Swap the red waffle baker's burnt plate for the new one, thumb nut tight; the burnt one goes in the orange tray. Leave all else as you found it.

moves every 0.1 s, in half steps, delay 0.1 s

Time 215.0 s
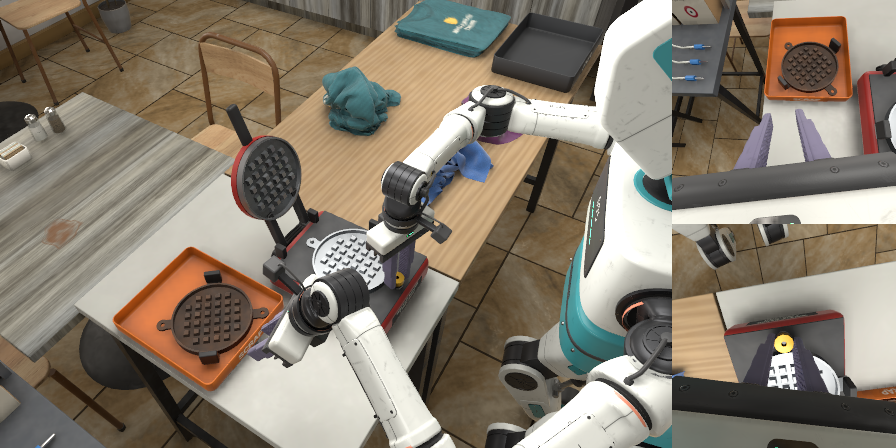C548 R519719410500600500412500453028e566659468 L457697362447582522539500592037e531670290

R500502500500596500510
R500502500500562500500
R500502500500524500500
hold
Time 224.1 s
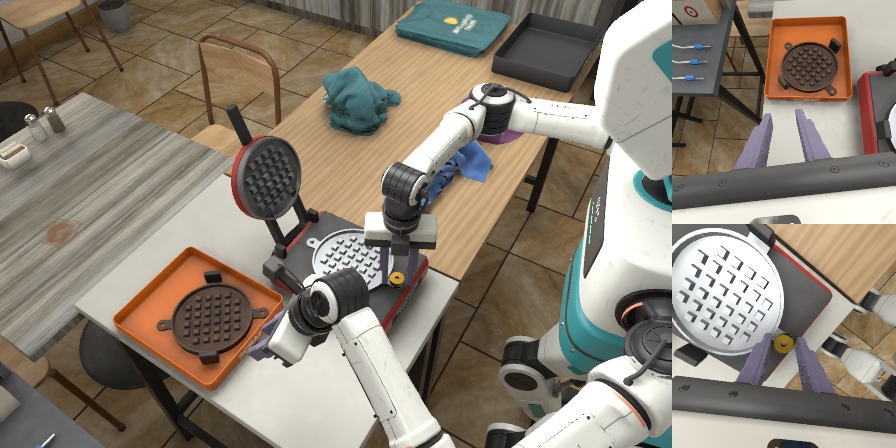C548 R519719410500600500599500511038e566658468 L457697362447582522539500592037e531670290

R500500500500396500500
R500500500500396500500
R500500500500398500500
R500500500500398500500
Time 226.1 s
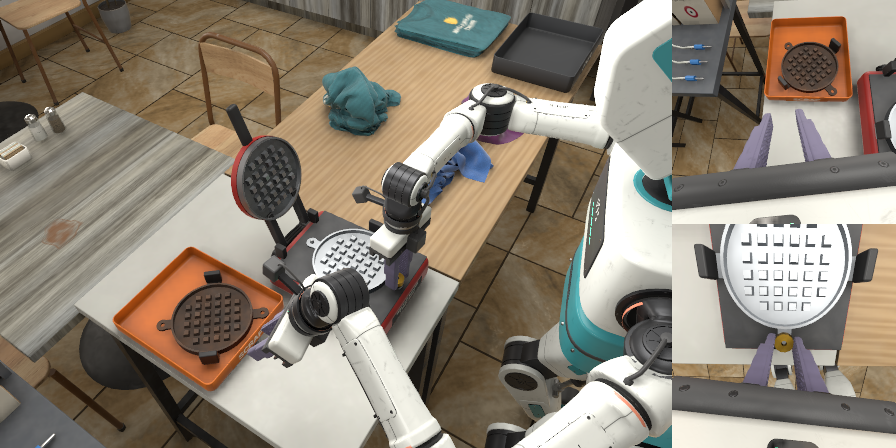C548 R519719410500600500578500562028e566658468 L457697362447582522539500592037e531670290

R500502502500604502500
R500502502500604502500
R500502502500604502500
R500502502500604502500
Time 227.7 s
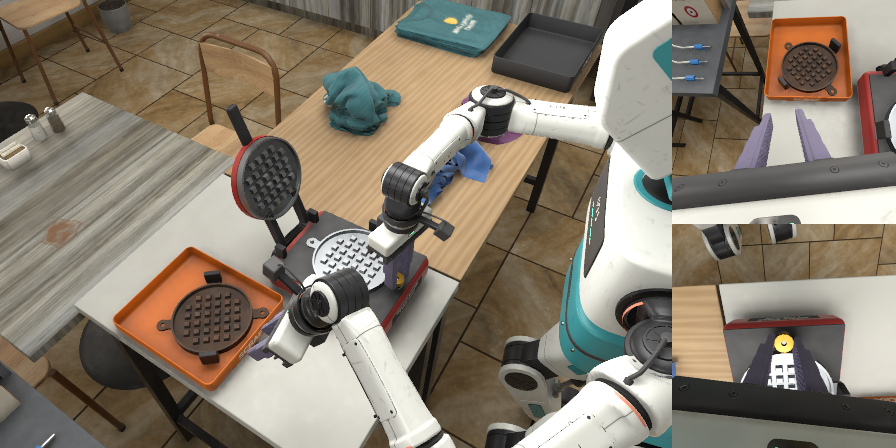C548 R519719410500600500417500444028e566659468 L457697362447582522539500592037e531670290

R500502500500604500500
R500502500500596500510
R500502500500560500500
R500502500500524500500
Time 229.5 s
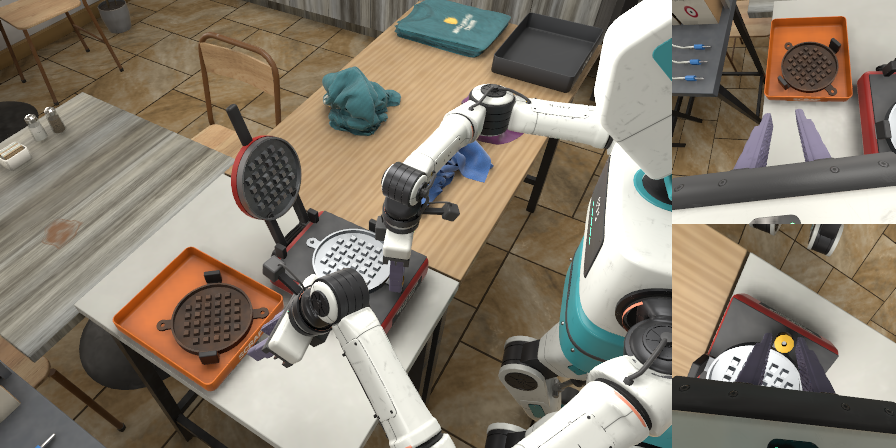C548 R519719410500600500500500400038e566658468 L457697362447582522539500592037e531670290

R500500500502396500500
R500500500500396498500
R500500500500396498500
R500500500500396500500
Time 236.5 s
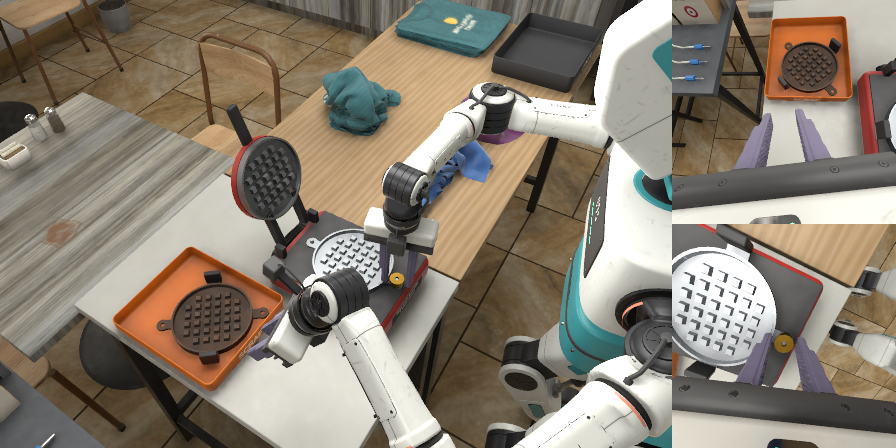C548 R519719410500600500599500489038e566658468 L457697362447582522539500592037e531670290

R500500500500396500500
R500500500500396500500
R500500500500396498500
R500500500500396498500
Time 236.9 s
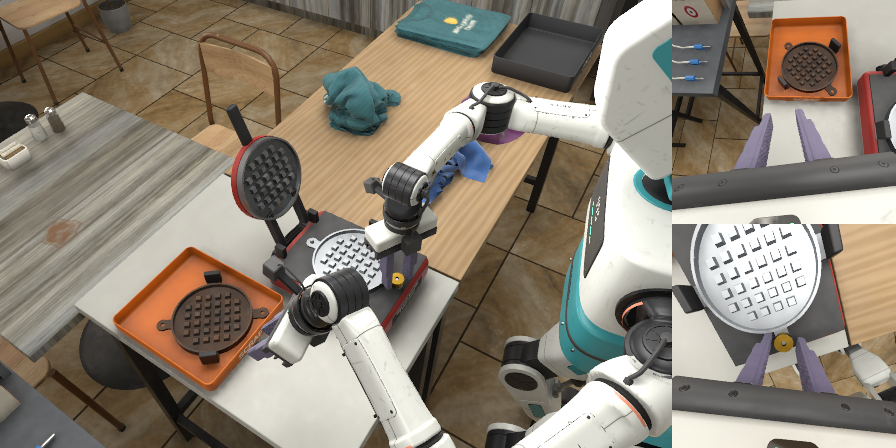C548 R519719410500600500577500564038e566658468 L457697362447582522539500592037e531670290

R500500500500396500500
R500500500500396500500
R500500500500396500500
R500498500500396500500
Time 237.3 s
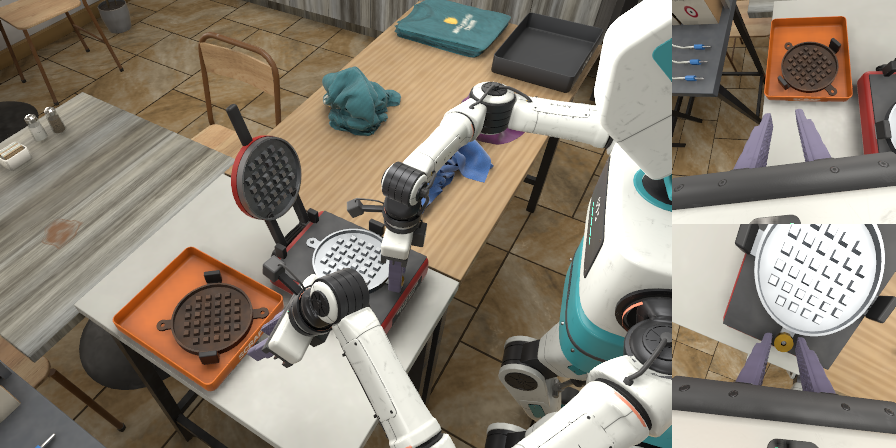C548 R519719410500600500507500600038e566657468 L457697362447582522539500592037e531670290

R500498500502404500500
R500500500502438500500
R500500500500474500500
R500500500500492500500
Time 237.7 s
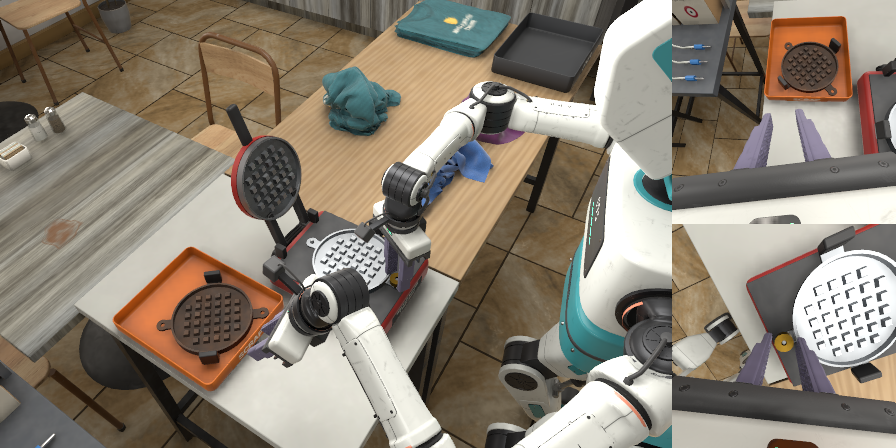C548 R519719410500600500451500587038e566657468 L457697362447582522539500592037e531670290

hold
hold
R500500500500500500462
hold
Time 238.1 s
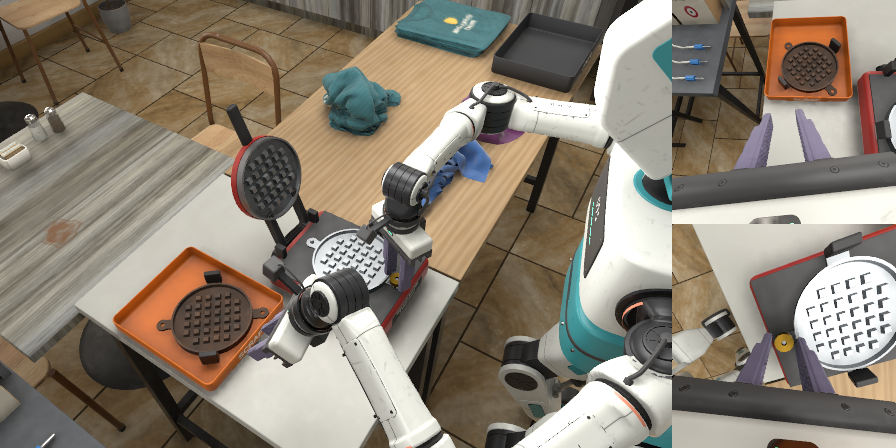C548 R519719410500600500449500586038e566657468 L457697362447582522539500592037e531670290

hold
hold
hold
hold
R500500500500508500500
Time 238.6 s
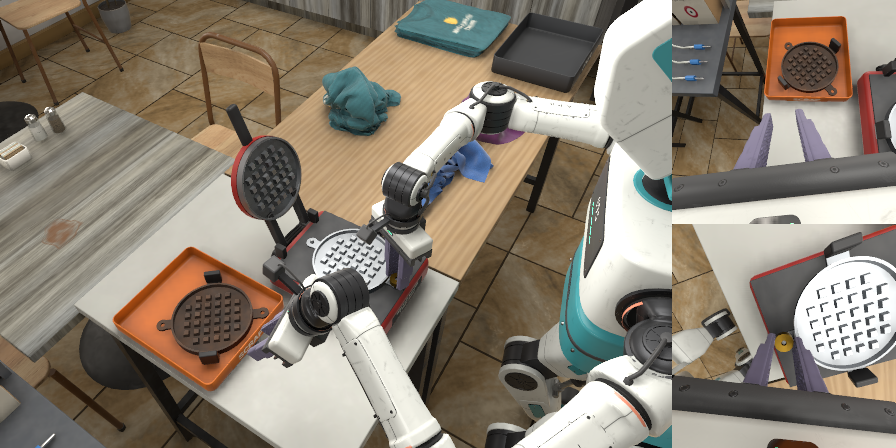C548 R519719410500600500449500586028e566657468 L457697362447582522539500592037e531670290

R500500500500544500500
R500500500500580500500
R500500500500596500500e500510500
R500500500500600500500
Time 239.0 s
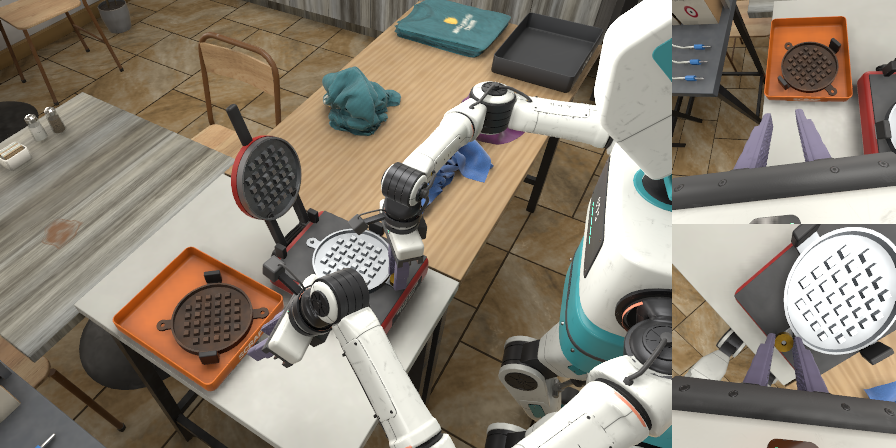C548 R519719410500600500498500600028e566658468 L457697362447582522539500592037e531670290

R500500500500600502500
R500500500500600502500
R500500500500600502500
R500500502500598500500
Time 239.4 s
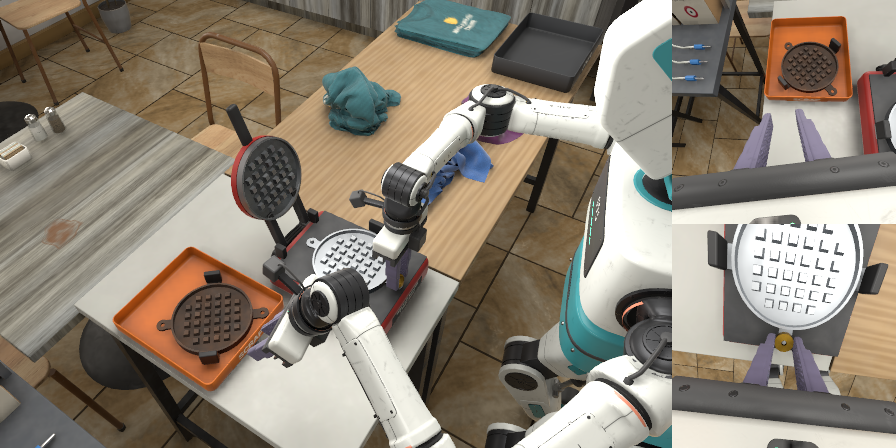C548 R519719410500600500569500573028e566658467 L457697362447582522539500592037e531670290

R500500502500598502500
R500500502500600502500
R500500502498600502500
R500500502498600502500
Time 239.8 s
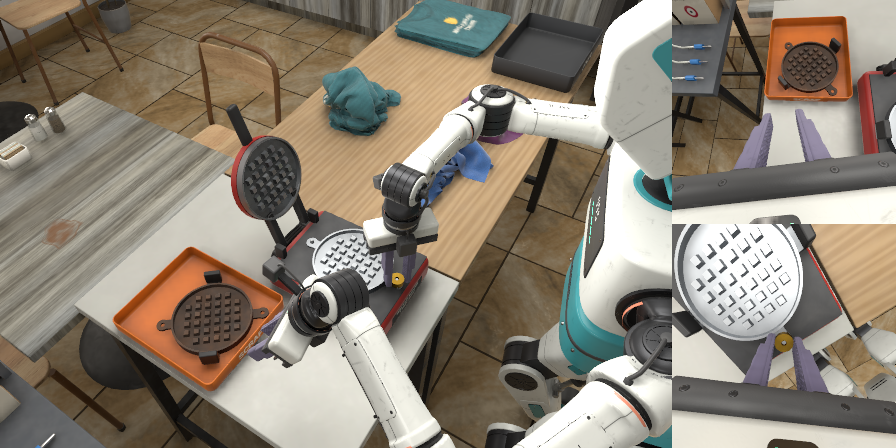C548 R519719410500600500600500505028e566659468 L457698362447582522539500592037e531670290

R500500502500600502500
R500500502500600500500
R500500502500600500500
R500500502500600502500
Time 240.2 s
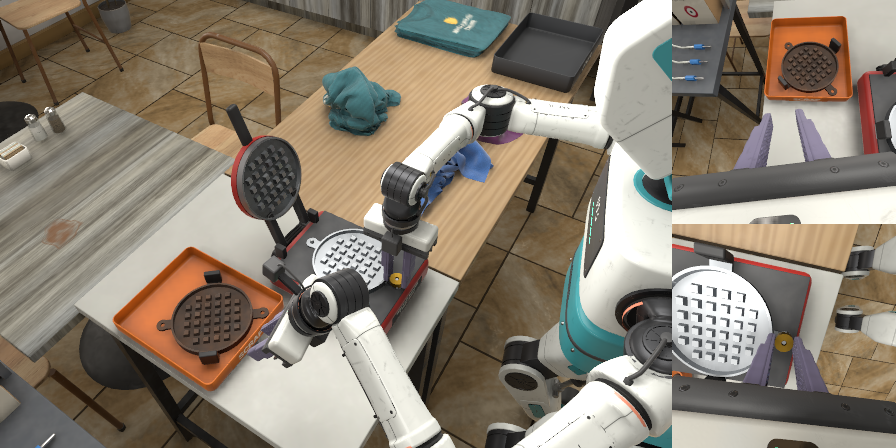C548 R519719410500600500575500434028e566659468 L457697362447582522539500592037e531670290

R500500502500600502500
R500500502502600500500
R500502502502600500500
R500502502500600500500
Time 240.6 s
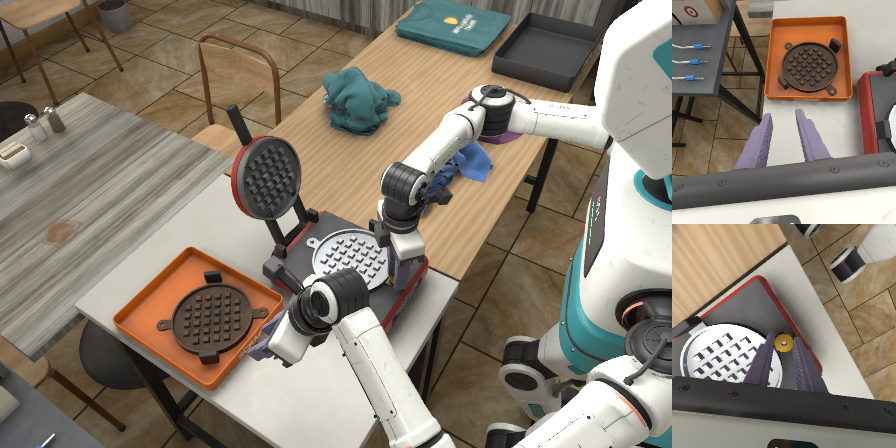C548 R519719410500600500507500400028e566659468 L457697362447582522539500592037e531670290

R500502502500600502500
R500502500500598502500
R500502500500592500500
R500502500500586500500
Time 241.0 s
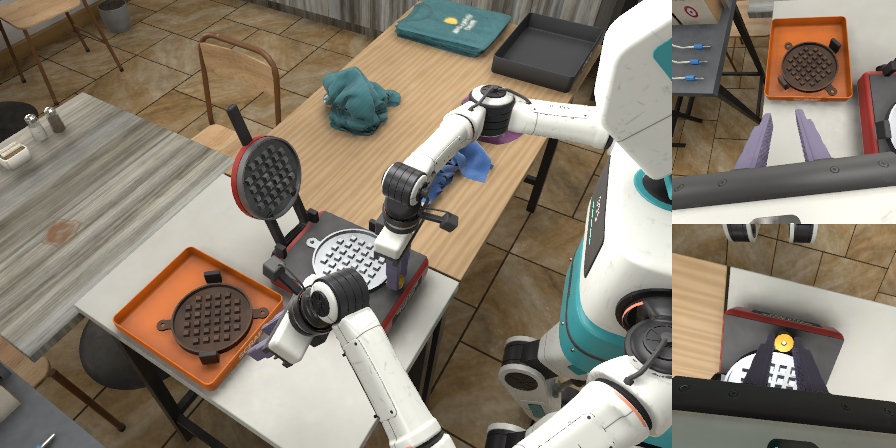C548 R519719410500600500438500422028e566659468 L457697362447582522539500592037e531670290

R500502500500580500500
R500502500500572500500
R500502500500560500500
R500502500500548500500
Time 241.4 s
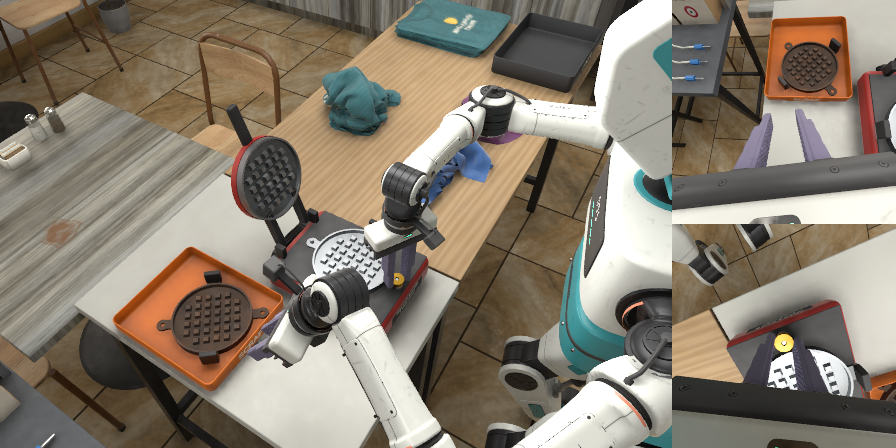C548 R519719410500600500407500464029e566659468 L457697362447582522539500592037e531670290

R500500500500530500500
hold
hold
R500500500500502500531
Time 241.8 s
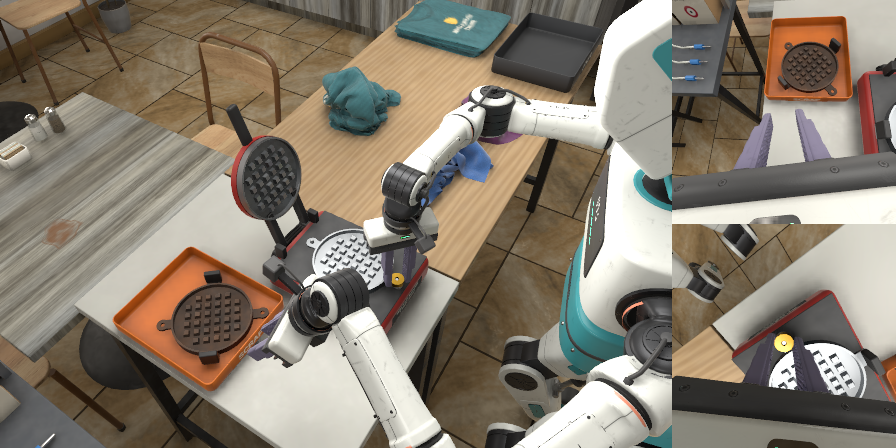C548 R519719410500600500403500475029e566659468 L457697362447582522539500592037e531670290

hold
hold
hold
R500500500500502500500
hold
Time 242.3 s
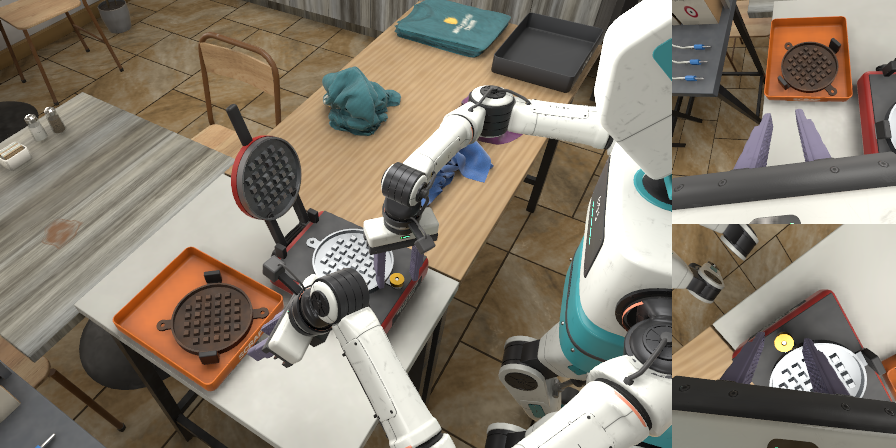C548 R519719410500600500403500476060e566659468 L457697362447582522539500592037e531670290

R500498500
R500488500
R502474500
R509456506499496506500
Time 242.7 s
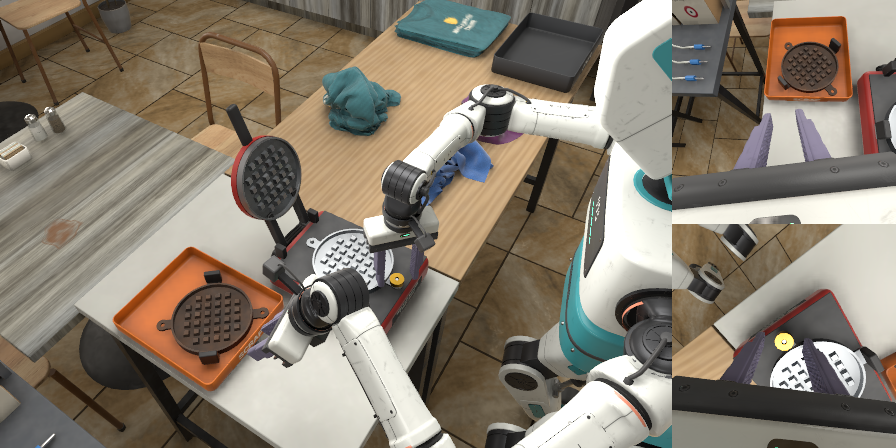C548 R519717410500600500403500476060e566658468 L457697362447582522539500592037e531670290

R517446515499492515500
R528452525497488523500
R537464529496486528500
R539468531496484528500
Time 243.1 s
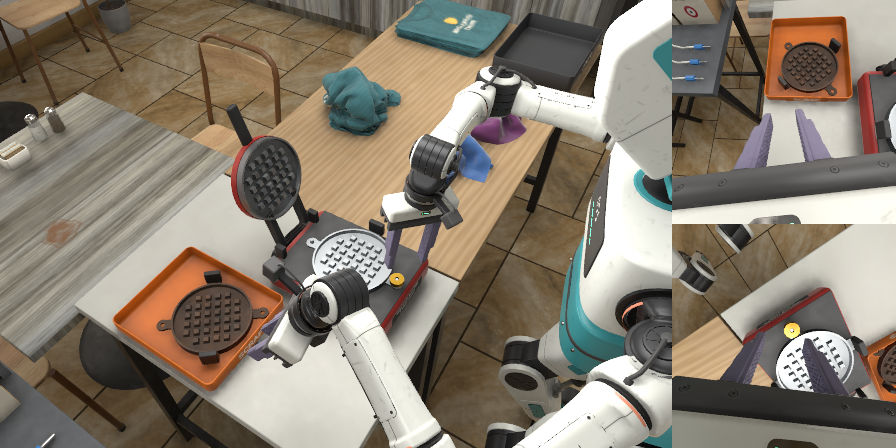C548 R525706415483598497407483469060e572654481 L457697362447582522539500592037e531670290

R539470531498484527500
R537472529496484529500
R537470529496484529500
R539472529497484525500
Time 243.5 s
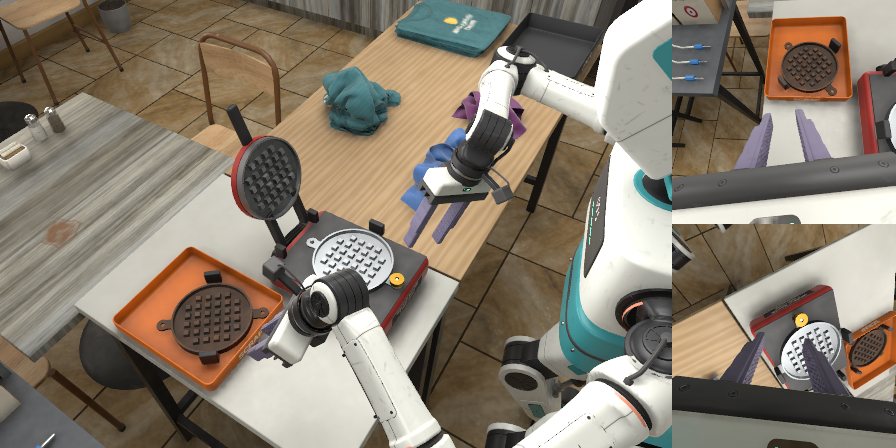C548 R533699421461592491418461458060e584653497 L457697362447582522539500592037e531670290

R534472526497486523500
R524480517497490517500
R517490511500494510500
R507496505
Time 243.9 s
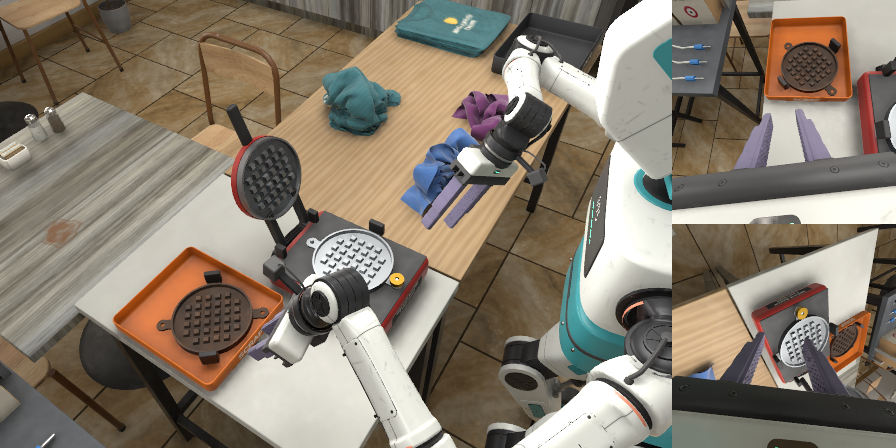C548 R539695426449585486428449453060e593654505 L457697362447582522539500592037e531670290

hold
hold
hold
hold
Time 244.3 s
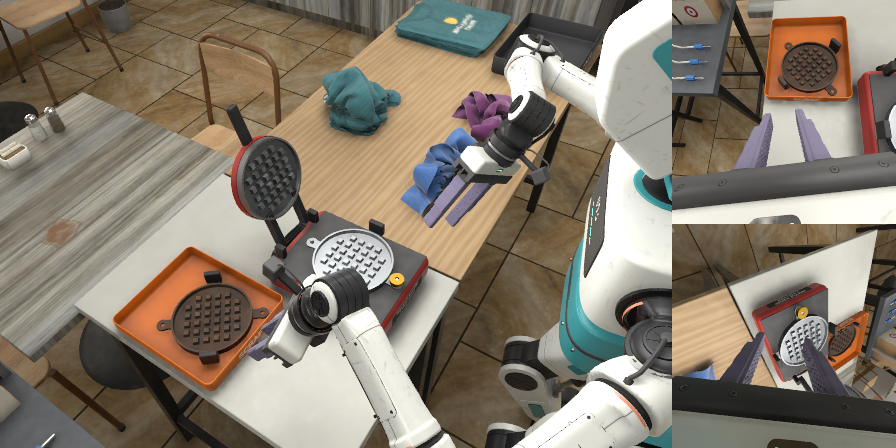C548 R539695426449585486428449453060e593654506 L457697362447582522539500592037e531670290

hold
hold
hold
hold
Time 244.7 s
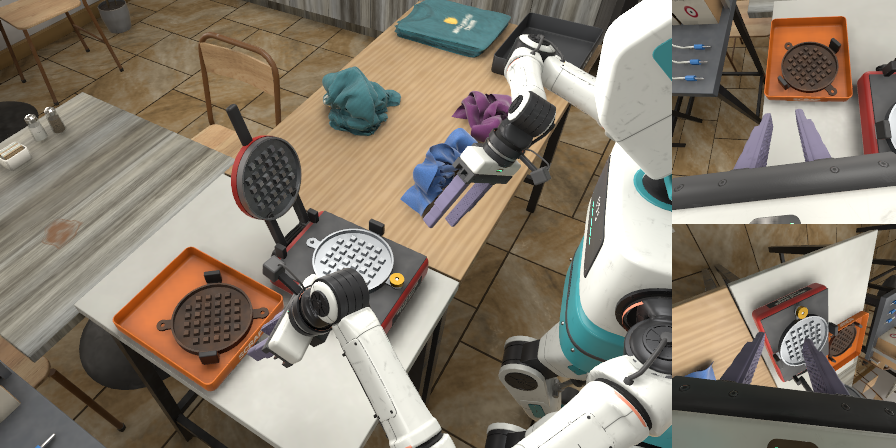C548 R539695426449585486428449452060e593654506 L457697362447582522539500592037e531670290

hold
hold
hold
hold
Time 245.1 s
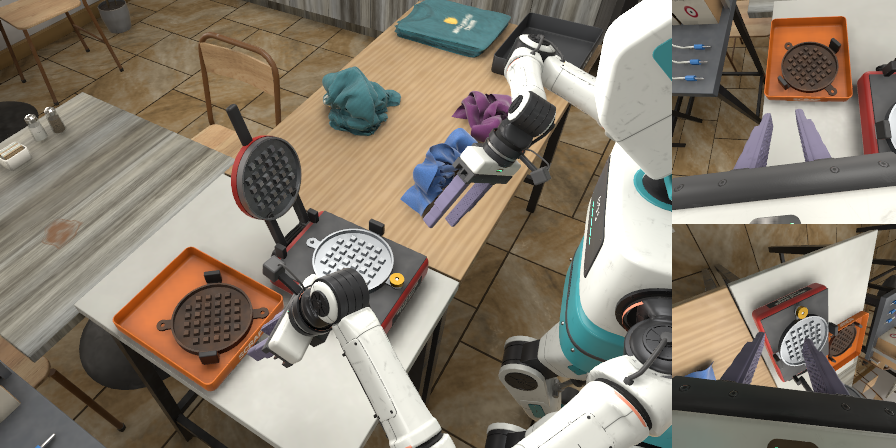C548 R539695426449585486428449452060e593654506 L457697362447582522539500592037e531670290

done
